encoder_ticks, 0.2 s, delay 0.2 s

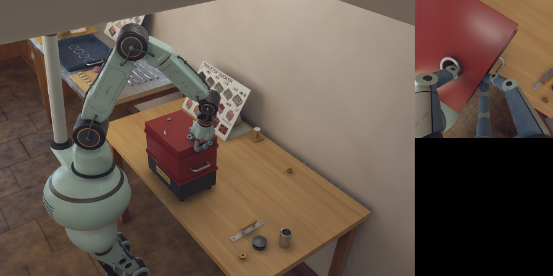R joints 32 18 116 19 51 46, 363 -163 275, 0 25 -97, -2 -97 -25, 25, tips 0 -51 147, 6 3 146, -4 3 146. Torso joints 311. Base. Camera -435 -1283 1301, 49 65 -58, 81 -59 2
2409,2254,3366,2268,2631,2569,25,0,-51,147,6,3,146,-4,3,146,311,0,0,2048

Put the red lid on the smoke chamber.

2435,2285,3355,2312,2650,2512,40,0,-20,139,-27,-16,116,29,-17,114,311,0,0,2048
